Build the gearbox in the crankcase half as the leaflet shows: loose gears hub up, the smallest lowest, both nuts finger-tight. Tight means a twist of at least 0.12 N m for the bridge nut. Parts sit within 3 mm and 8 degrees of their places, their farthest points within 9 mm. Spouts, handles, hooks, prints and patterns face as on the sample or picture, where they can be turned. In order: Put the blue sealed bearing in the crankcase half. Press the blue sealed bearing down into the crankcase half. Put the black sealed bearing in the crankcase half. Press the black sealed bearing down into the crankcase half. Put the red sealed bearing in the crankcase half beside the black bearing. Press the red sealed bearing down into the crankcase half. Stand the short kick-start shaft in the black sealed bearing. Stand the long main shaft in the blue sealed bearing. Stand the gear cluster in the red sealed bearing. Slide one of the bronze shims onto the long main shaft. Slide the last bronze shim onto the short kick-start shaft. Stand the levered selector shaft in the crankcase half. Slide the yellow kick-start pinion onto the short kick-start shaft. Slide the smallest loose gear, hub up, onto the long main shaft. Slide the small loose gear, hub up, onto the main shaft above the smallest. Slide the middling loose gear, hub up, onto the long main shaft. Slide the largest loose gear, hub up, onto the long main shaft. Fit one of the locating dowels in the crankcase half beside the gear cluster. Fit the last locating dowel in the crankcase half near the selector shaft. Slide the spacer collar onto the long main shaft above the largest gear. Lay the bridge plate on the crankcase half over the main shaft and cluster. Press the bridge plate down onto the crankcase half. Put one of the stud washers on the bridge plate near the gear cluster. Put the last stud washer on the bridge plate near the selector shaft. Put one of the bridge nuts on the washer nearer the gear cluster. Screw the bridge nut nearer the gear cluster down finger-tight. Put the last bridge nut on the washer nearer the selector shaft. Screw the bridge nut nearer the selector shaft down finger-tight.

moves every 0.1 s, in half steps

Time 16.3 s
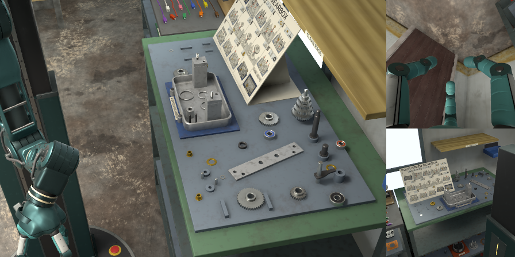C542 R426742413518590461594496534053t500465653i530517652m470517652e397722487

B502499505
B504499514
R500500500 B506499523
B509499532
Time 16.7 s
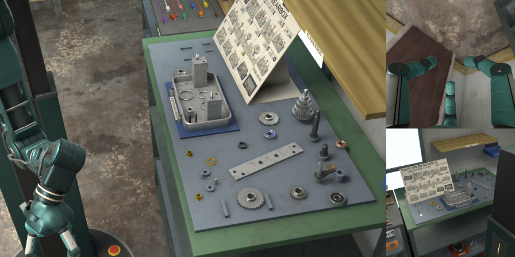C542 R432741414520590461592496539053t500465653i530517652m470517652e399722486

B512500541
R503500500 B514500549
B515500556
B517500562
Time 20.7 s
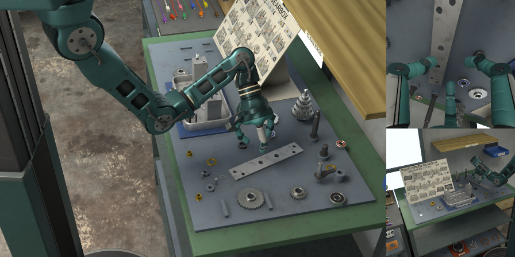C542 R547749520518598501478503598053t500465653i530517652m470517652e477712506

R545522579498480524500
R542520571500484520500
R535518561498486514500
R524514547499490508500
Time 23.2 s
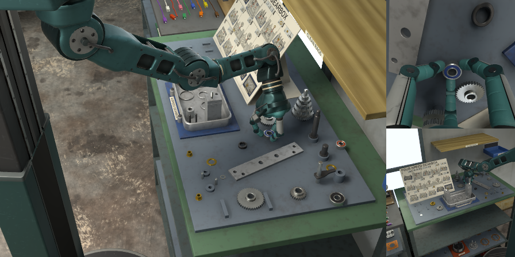C542 R558762541500600500463500593029t500480652i521512652m480512652e497689523

R501460502i484491492
R501442509500498500500m515492493
R501434522500494500500t500514494i483490491m516491492
R501454553500490500500t500515493i481489490m518490491
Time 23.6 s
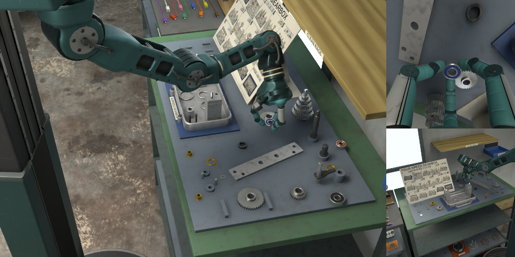C542 R558750543500600500461500592029t500480652i521512652m480512652e496690523

R501482580500488500500t500516492i480488489m519489490
R477496588498484501500
R448498582500480500500
R424500562502478499500
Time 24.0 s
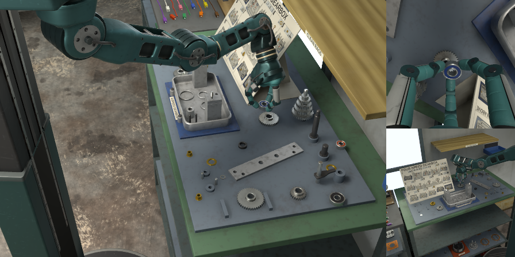C542 R553748561500600500450500587028t500480652i521512652m480512652e495683533

R410498543500478500500
R403498530500480500500
R401498527501480502500
R403500526501480502500
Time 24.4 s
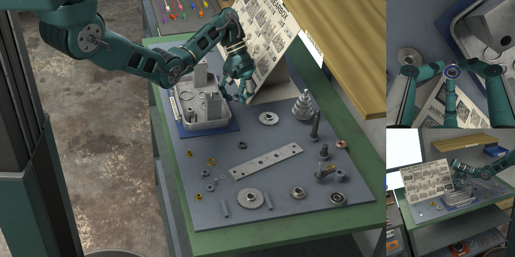C542 R532747569501600500437500577028t500481652i521512652m480512652e479697533

R404502525500482500500
R416508521498486501500
R432516515500490503500
R461528508501494502500
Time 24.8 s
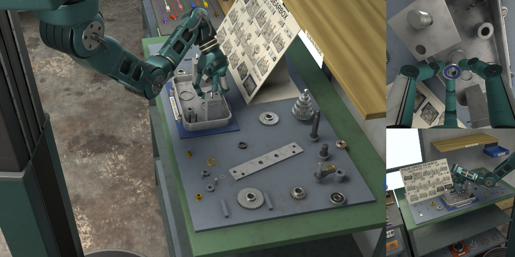C542 R514749574500600500428500570028t500480652i521512652m480512652e468705531

R488534504
R500524500
R503508500
hold
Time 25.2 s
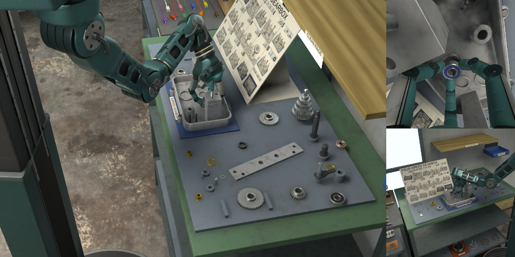C542 R512754574500600500428500569028t500480652i521512652m480512652e466706530

R500498500
hold
hold
R499508498
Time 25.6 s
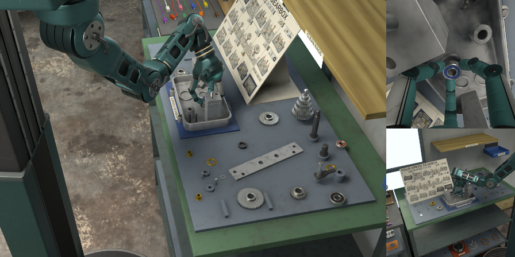C542 R512754574500600500428500569028t500480652i521512652m480512652e466706530

R498516497
R498516497
R499510498t500515493i480488489m520490489
R499506498
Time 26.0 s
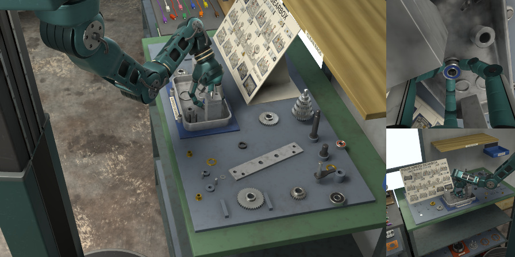C542 R512757574500600500428500569028t500480652i521512652m480512652e466706530

Rm520490490
Rm519490490
hold
Rt500512495i485491492m515493493
Rt500504498i495497498m505497498
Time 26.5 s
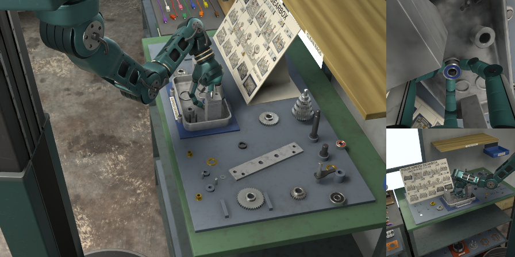C542 R512757574500600501428500569028t500480652i521512652m480511652e466706529

R500502500t500499500i501500500m499500500
Rt500499500m499501500
Rt500499500i501501500m498501500
Rt500498500i502501500m498501500
Rt500497500i503501500m498501500
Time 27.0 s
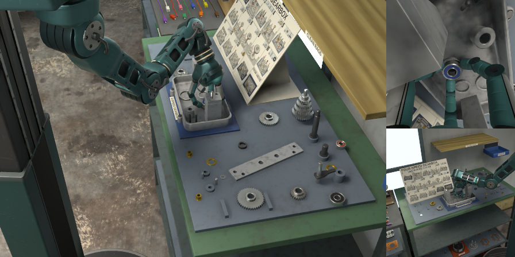C542 R512757574500600500428500569034t500478653i523514652m478513652e466706529

Rm498501500
Ri500500499
Rt500497500i499499500m500500501
hold
R500498500
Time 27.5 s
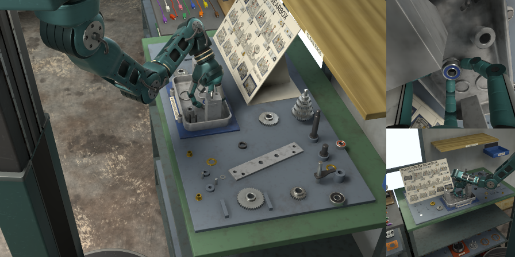C542 R512757574500600500428500569038t500473653i524514652m476514653e466706530

R500496500
R500490500
R500484500
R500482500
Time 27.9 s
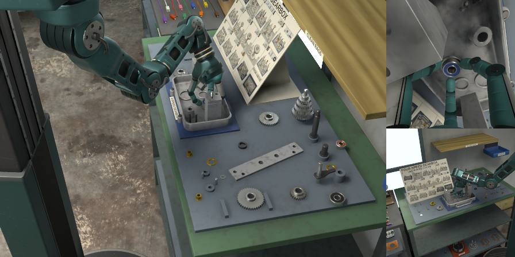C542 R512755574500600500428500569038t500473653i524514652m477514653e466706530

R500482500
R500488500m499500500
hold
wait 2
R502498499t500505500i495497500m505497500
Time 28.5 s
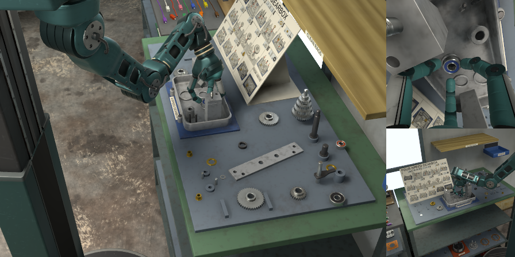C542 R512753574500600500428500569039t500473653i524514652m476514653e466706530

R503498498i491495500
R503498498t500505500i496498500
R503498498t500505500i495497500m505497500
Rt500501499i499499499m502499499
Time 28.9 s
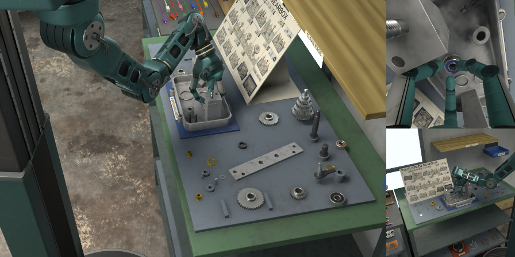C542 R513752574500600500428500569026t500479653i518510652m481511653e466706530

R502500496t500505498i493496497m507496497
R502502496t500502500i498499500m502499500
R503506498t500504499i495497498m505497498
R502510499t500508497i490494495m511494495
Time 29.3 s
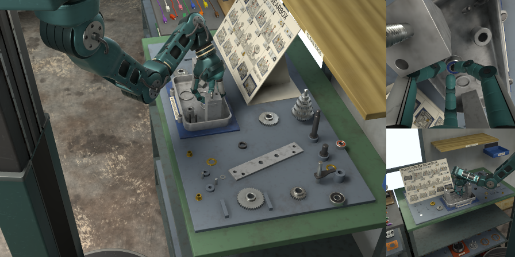C542 R513753573500600500428500569017t500482652i514508651m485508652e466706530

R500510500t500500501i501501501m499500501
R502510499t500502500i498499500m502499500
R503510500t500496503i507504504m494504504
R502512499t500498501m495503503
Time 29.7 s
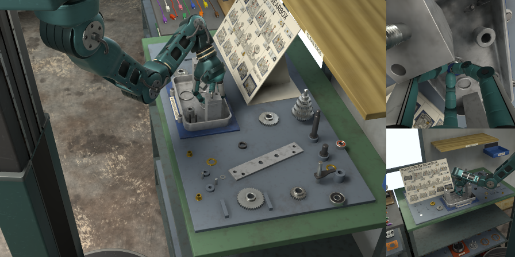C542 R513754573500600500428500569009t500485651i510506650m490506650e467706529

R499514498i506503503m494504503
R496514498i507504503m493504503
R493516497i508504504m492505504
R494520495i508504504m492504504
